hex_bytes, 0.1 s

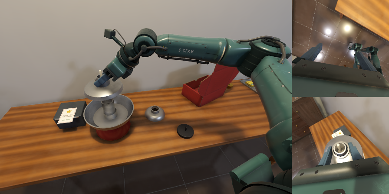R -158 243 406, -76 64 14, 18 -1 98, 50. L -558 245 7, 0 100 0, 91 0 41, 110. Base. Head -24 39. Camera 514, 0 63 78, 100 0 0

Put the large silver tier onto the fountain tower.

7897F5864800800800A10800800800800800800000800800800800800
